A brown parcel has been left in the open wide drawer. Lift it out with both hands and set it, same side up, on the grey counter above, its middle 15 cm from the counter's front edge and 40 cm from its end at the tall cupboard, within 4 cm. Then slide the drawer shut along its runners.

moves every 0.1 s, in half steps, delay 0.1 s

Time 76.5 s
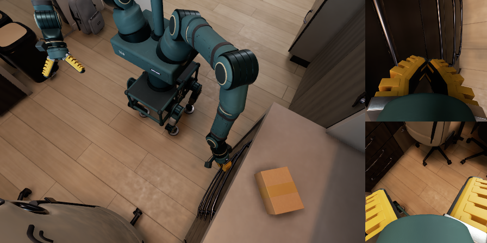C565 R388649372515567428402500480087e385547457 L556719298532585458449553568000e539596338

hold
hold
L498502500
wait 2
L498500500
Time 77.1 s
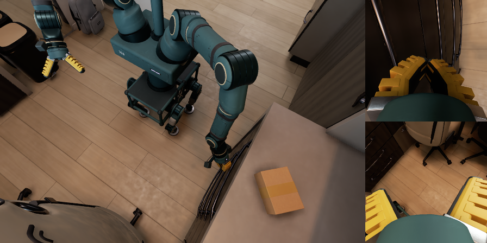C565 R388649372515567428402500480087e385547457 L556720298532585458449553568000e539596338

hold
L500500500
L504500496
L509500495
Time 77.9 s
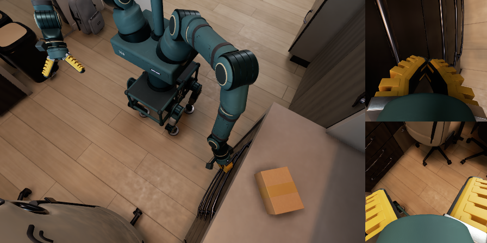C565 R388649373515567428402500480087e385547457 L558720296532585458449553568000e539596338

L511500493
L513502491
L500502500
L500502500
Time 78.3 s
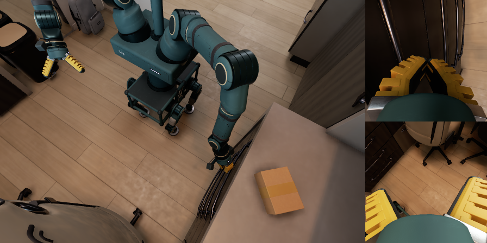C565 R388649373515567428402500480087e385547457 L558719296532585458449553568000e540596338

hold
hold
hold
hold
L487498507
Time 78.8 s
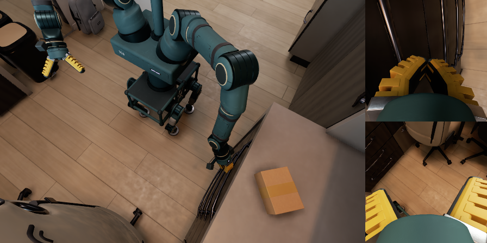C565 R388649372515567428402500480087e385547457 L558719296532585458449553568000e539596338

L472492517500500500540
L453480530500500500540
L440468540500500500540
L436454542500500500540
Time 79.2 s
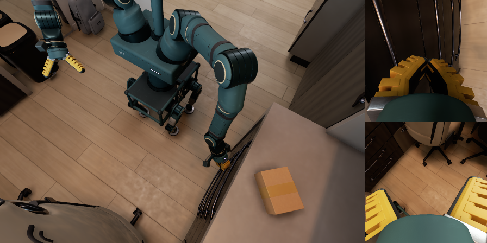C565 R388649372515567428402500480087e385547457 L553717300532585458449553568000e537593338

L436446542502500500540
L440444538502500500540
L449446533500500500534
L463458525
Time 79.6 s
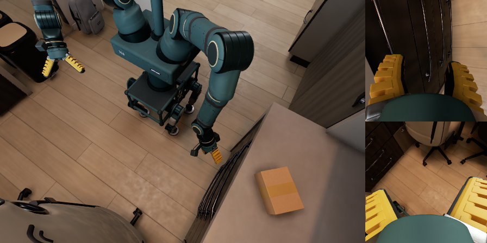C565 R388649372515567428402500480087e385547457 L539706309532585458449553568069e531582342

L476472516
L487486509
hold
L500500500
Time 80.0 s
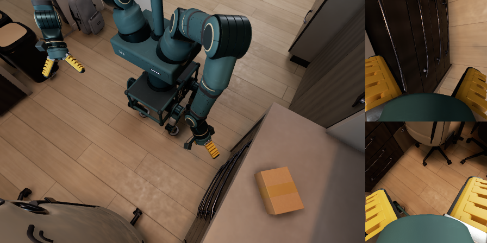C565 R388649372515567428402500480087e385547457 L533700313532585458449553568087e528575345

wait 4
L502500498
hold
hold
hold
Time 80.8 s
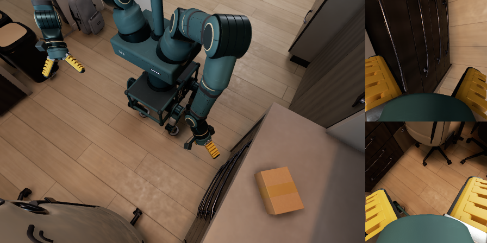C565 R388649372515567428402500480087e385547457 L534700312532585458449553568087e528575345

hold
hold
hold
hold
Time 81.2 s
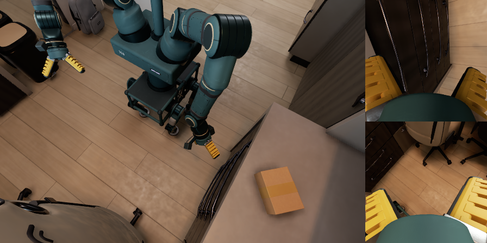C565 R388649372515567428402500480087e385547457 L534700312532585458449553568087e528575345

hold
hold
hold
hold
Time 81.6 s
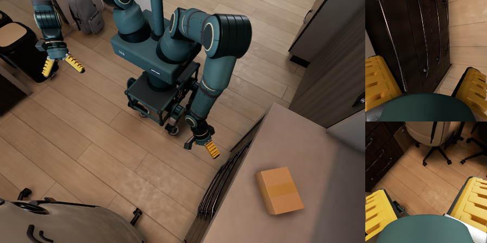C565 R388649372515567428402500480087e385547457 L534700312532585458449553568087e528575345

done
